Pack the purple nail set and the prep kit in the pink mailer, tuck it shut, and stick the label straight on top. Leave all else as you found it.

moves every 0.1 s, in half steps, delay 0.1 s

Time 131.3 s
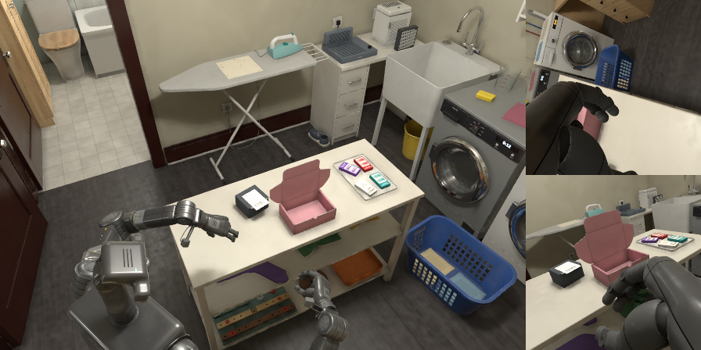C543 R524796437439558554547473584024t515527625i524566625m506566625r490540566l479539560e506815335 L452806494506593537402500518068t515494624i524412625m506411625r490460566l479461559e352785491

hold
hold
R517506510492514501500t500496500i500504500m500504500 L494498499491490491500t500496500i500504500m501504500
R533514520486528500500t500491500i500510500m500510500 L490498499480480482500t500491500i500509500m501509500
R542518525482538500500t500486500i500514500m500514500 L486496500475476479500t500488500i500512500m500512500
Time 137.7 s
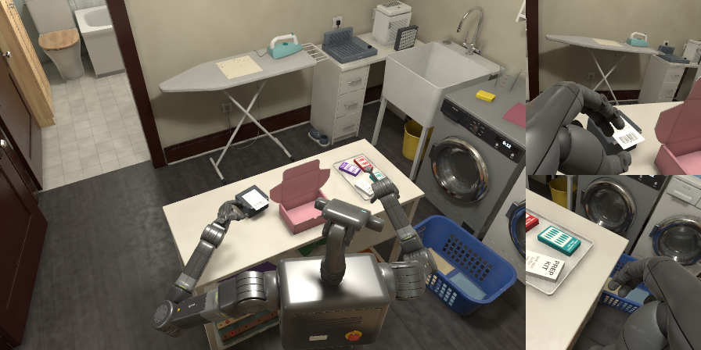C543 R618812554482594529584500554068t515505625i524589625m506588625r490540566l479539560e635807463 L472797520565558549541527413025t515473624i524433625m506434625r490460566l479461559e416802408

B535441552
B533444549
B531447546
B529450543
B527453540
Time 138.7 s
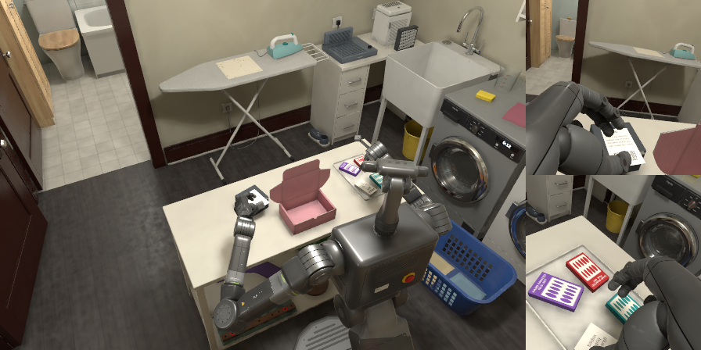C543 R613812610474594521564500577068t515505625i524589625m506588625r490540566l479539560e657807530 L484797533547558566566527430025t515473624i524433625m506434625r490460566l479461559e466802409

B512479518
B509484514
B506489509
B503494505
hold
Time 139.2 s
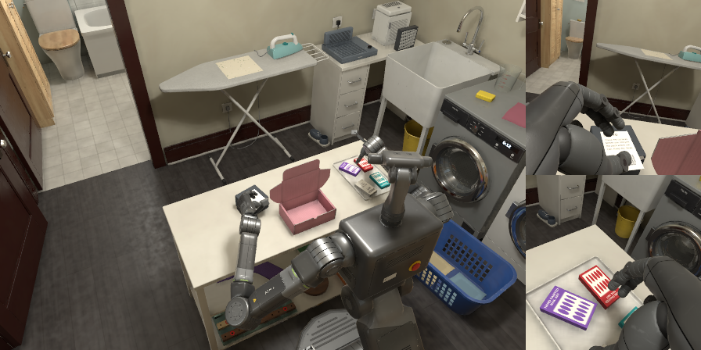C543 R610812619473594520560500580068t515505625i524589625m506588625r490540566l479539560e659807543 L485797536543558569569527433025t515473624i524433625m506434625r490460566l479461559e476802411

hold
hold
hold
hold
hold
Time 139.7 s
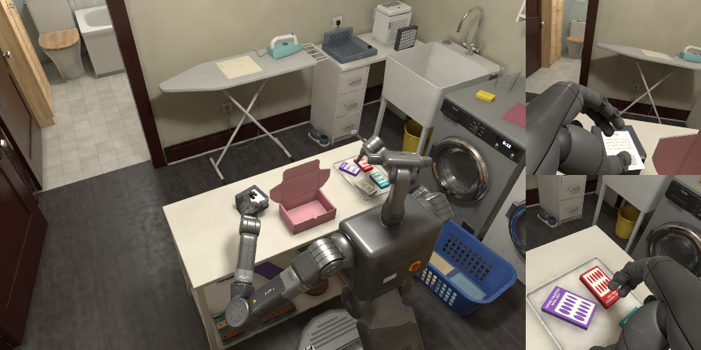C543 R610812619473594520560500580068t515505625i524589625m506588625r490540566l479539560e659807544 L485797535543558569569527433025t515473624i524433625m506434625r490460566l479461559e476802411

R495522527 L506500517
R487544554 L512502533500502500500
R481560571 L510502531
R481558571 L504502516
R484562563 L502500502
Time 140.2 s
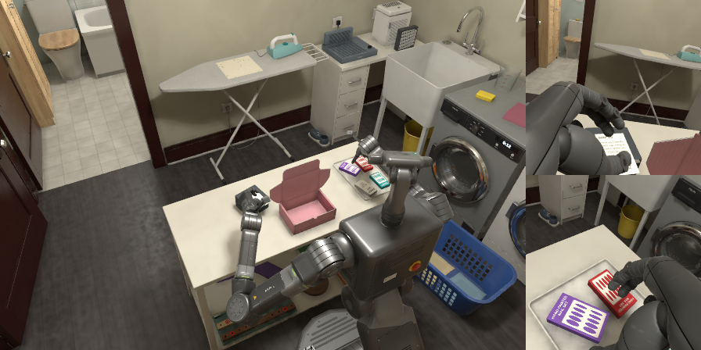C543 R607821629473594520560500580068t515505625i524589625m506588625r490540566l479539560e655807545 L486797540544558568569527433025t515473624i524433625m506434625r490460566l479461559e476805417

R484568550
R486580534
R490580517
R495556505
hold
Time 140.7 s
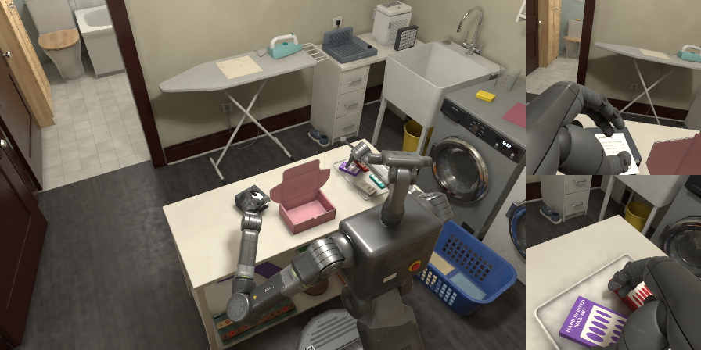C543 R603839639473594520560500580068t515505625i524589625m506588625r490540566l479539560e647808546 L487798540544558568569527433025t515473624i524433625m506434625r490460566l479461559e477805417

hold
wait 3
L500498498
R500496498
hold
hold
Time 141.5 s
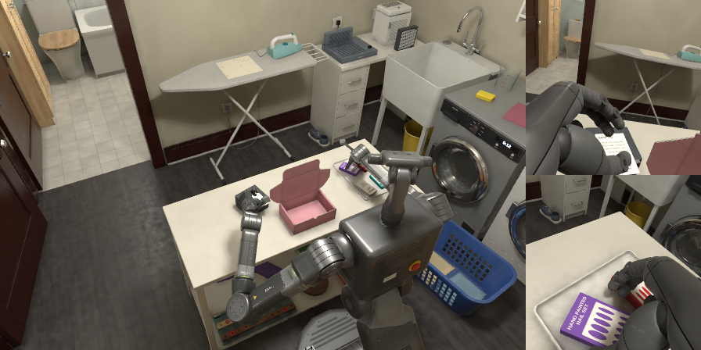C543 R603840639473594520560500580068t515505625i524589625m506588625r490540566l479539560e647809545 L486798540544558568569527433025t515473624i524433625m506434625r490460566l479461559e477805417

hold
R502512500
R502526500
R502534498e503506496
R502530498
R502520500 L502496498
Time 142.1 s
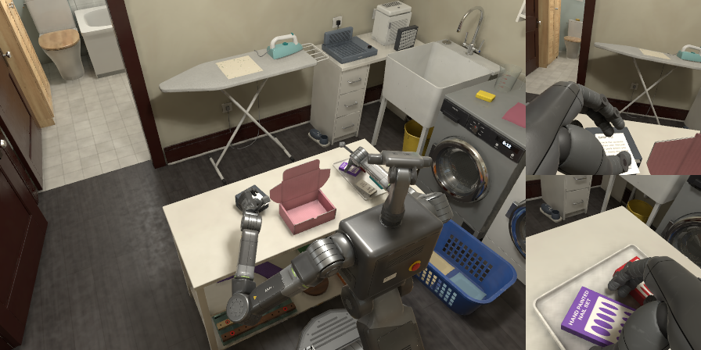C543 R603844639473594520560500580068t515505625i524589625m506588625r490540566l479539560e646810544 L486798540544558568569527433025t515473624i524433625m506434625r490460566l479461559e477805417

hold
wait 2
Rt500502500i500497500m500497500
Rt500504500i500495500m500495500
Rt500504500i500495500m500495500
Rt500504500i500495500m500495500
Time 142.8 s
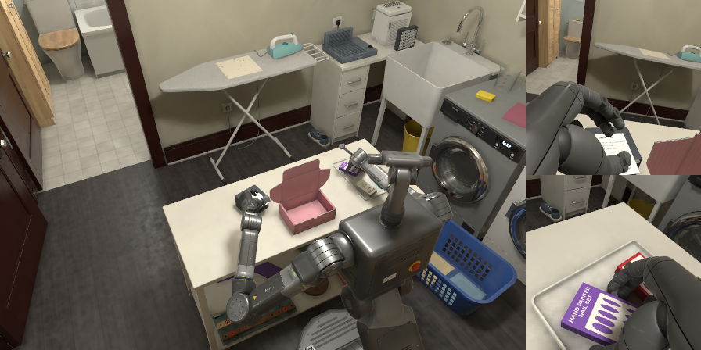C543 R603847639473594520560500580064t515507625i524586625m506586625r490540566l479539560e646810544 L486797540544558568569527433025t515473624i524433625m506434625r490460566l479461559e477805417

Rt500504500i500495500m500495500
Rt500504500i500495500m500495500
Rt500504500i500495500m500495500
Rt500499500i500499500m501500500
Rt500505500i500499500m500499500l500500499
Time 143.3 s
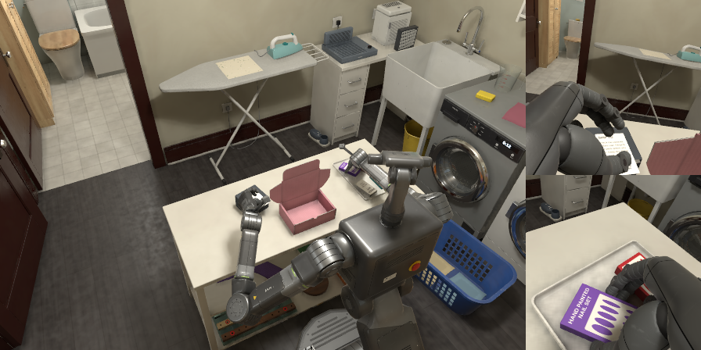C543 R603847639473594520560500580053t515511625i524579625m506579625r490540566l479539560e646810544 L486797540544558568569527433025t515473624i524433625m506434625r490460566l479461559e477805417

Rt500510499i500497500m500497499r500500498l501500497
R502490498t501514498i499494499m500494498r500500497
R502454498r500500497l501500497
R502414498t501513499i499492499m500492499r500500497l501500497
R501390490500496502500r500500497
R499390476500492500500r500500497l500500498
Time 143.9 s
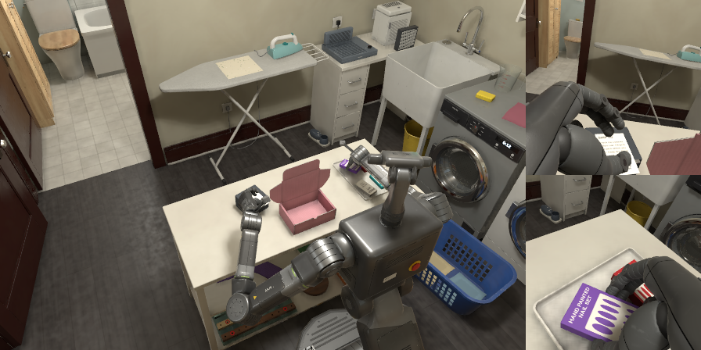C543 R603842639473594520560500580051t515513624i524579625m507579625r490540563l479539556e647809545 L486798540544558568569527433025t515473624i524433625m506434625r490460566l479461559e477805417

R498406450500486500500r500501497l500500498e533490502
R494426424500480500500e543502490
R494448404500476500500t501514498r500501498l500501498e553514477
R492462394500472500500
R484472393498470500500
